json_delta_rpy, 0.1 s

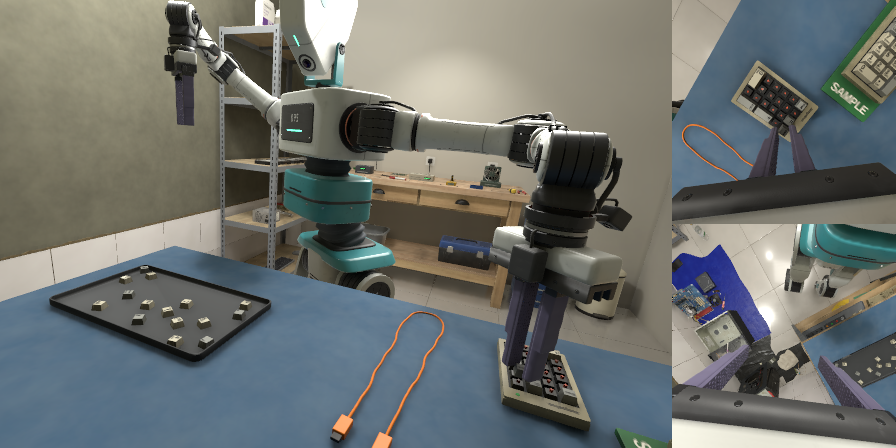R 395 -180 325, 0 0 -100, 0 100 0, 128. L 114 680 51, 0 0 -100, 14 99 0, 20. Camera 536 881 316, -51 -83 -25, -86 51 8

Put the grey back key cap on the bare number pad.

{"left": {"position": {"x": 0.1, "y": -0.3, "z": -2.0}, "grip": 0.00}}
